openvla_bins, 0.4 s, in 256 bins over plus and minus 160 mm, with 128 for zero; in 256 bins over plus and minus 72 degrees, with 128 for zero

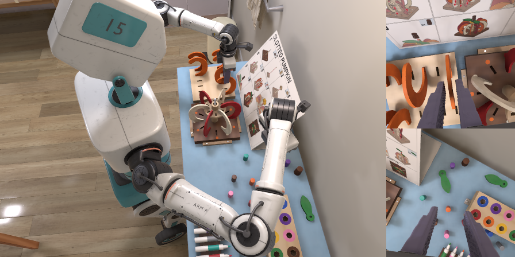R 267 69 903, 18 43 88, 41 78 -47, 47. L 153 -232 1264, 6 49 87, 10 86 -49, 19. Base. Camera 1138, -6 -49 -87

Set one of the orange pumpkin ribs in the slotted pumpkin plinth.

128 128 128 128 128 128 93 128 128 128 128 128 128 0 128 128 128
